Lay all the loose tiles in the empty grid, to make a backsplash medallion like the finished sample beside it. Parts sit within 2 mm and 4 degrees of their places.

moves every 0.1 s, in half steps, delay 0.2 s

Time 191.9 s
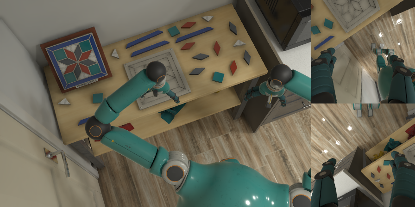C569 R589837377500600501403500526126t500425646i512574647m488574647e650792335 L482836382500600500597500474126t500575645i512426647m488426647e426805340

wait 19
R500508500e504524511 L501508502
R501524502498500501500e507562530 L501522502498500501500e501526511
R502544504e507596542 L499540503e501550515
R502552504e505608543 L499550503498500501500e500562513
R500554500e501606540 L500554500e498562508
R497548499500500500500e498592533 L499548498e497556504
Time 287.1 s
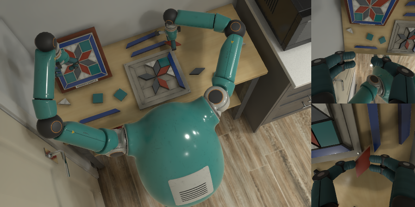C569 R489900479500600500490500599028t500475630i512520630m488521630e562839462 L384823407500600500594500535032t500525629i512476631m488476631e385797339

R413500404498554501500
R423504412498550501500
R438508432500540500500
R455510451500528500500e449492498
R475508470500518500500
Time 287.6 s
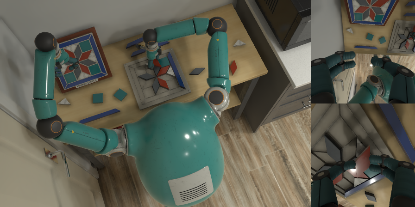C569 R468901455500600500534500594028t500475630i512520630m488521630e541837464 L384823407500600500594500535032t500525629i512476631m488476631e385797340

R488506486
R495504496498502501500
hold
hold
hold
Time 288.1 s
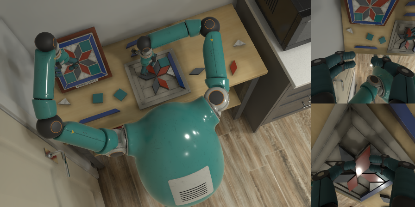C569 R464903451500600499542500591028t500475630i512520630m488521630e537837464 L384823407500600500594500535032t500525629i512476631m488476631e384797339

hold
R503510501500502500500
R503522501500504500500
R500522500
R499514498
R500506500
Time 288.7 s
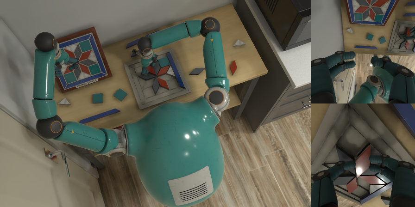C569 R464906451500600499544501590028t500475630i512520630m488521630e537838465 L384823407500600500594500535032t500525629i512476631m488476631e384797339

hold
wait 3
R500500500t500502499i500499500m500498499
R500500500503500501500t500501500i500499500m500499500
R499494503503498501500t500498500i500502500m500502500
R498486508500494500500t500497500i500503500m500503500
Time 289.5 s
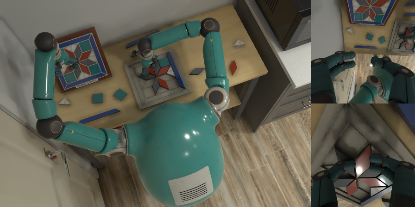C569 R464907451500600500544500590028t500475630i512520630m488521630e537839465 L384823407500600500594500535032t500525629i512476631m488476631e384797339

R495480523500482500500t500497500i500504500m500504500
R489480542500470500500t500499500
R484488566500450500500i500502500m500502500
R478498585500436500500
R476506593500430500500t500501500i500501500e476520502
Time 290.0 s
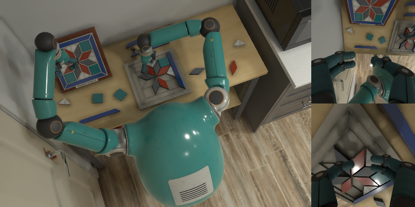C569 R463903458500600500527500596034t500473630i512524631m488524631e536839465 L384823407500600500594500535032t500525629i512476631m488476631e384797339

R476514590501430502500e473520501
R483522573501442502500e475522500
R489528554503458501500
R492522532503474501500
R496512514500488500500
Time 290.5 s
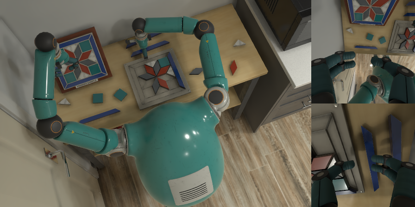C569 R457906479500600499471501596034t500474630i512525631m488525631e530845465 L384823407500600500594500535032t500525629i512476631m488476631e385797340

R497504504500496500500
hold
hold
hold
hold
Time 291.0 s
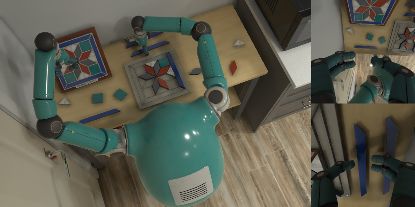C569 R456909482500600500463500593034t500474630i512525631m488525631e529846465 L384823407500600500594500535032t500525629i512476631m488476631e385797340

R521506505t500505500i500495500m500495500
R540510510
R542510511t500505500i500495500m500495500
R530508509t500503500i500495500m500495500
R513504507t500502500i500495500m500495500
R503502505t500502500i500495500m500495500
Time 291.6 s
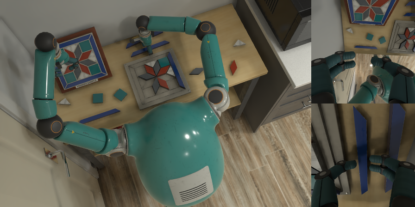C569 R463911484500600500463500593025t500478630i512520631m488520631e536847466 L384823407500600500594500535032t500525629i512476631m488476631e385797340

Rt500503500i500495500m500495500
Rt500504499i500495500m500495500
Rt500504499i500495500m500495500
Rt500500499i500499500m500499500
Rt500502498i500499498m500499498
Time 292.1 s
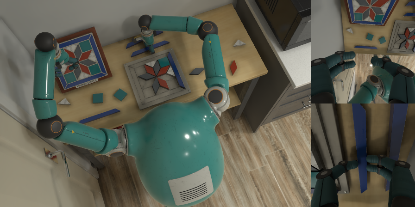C569 R464911485500600500463500593015t500482630i512514631m488514631e536847466 L384823407500600500594500535032t500525629i512476631m488476631e385797340

Rt500503498i500498498m500498498
Rt500504499i500497499m500497499
hold
R500500500
R500494500t500504498
R500486500
R499470498
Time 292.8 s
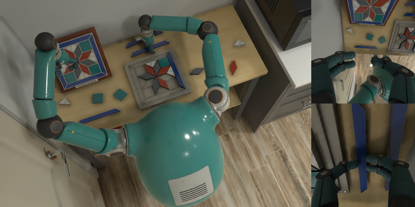C569 R464911485500600500463500593014t500482630i512513631m488513631e536847466 L384823407500600500594500535032t500525629i512476631m488476631e385797340

R502456492
R505454477e513472495
R511462458e522468495
R517476431500502500500
R522486411
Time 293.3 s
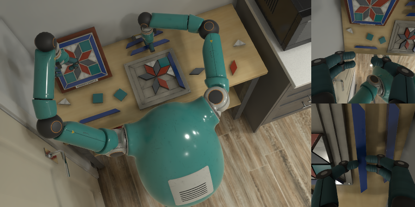C569 R465902482500600500463500593014t500482630i512513631m488513631e539842465 L384823407500600500594500535032t500525629i512476631m488476631e385797340

R526492397
R529496391
R529500386497502499500e518482495
R529500386
R528500389499502498500
